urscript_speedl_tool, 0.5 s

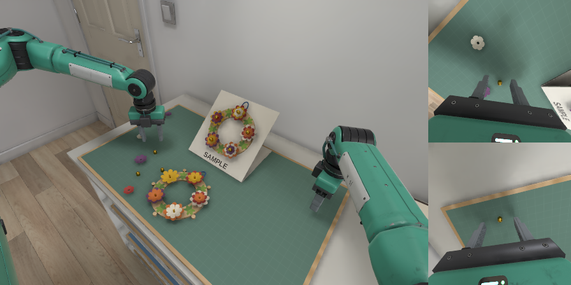R 305 525 371, 0 100 0, -69 0 -72, 64. L -219 508 619, 0 100 0, 100 0 6, 49. Base. Camera 574, 1 65 76, 100 -1 0

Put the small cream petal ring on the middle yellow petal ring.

speedl(in_tool([-0.001, 0.000, 0.000, 0.00, 0.00, 0.00]), a=5) # right
rq_move(107) # right
speedl(in_tool([0.125, -0.115, 0.019, -0.01, 0.01, 0.09]), a=5) # left
rq_move(141) # left
set_base([0.000, 0.000, 0.000])
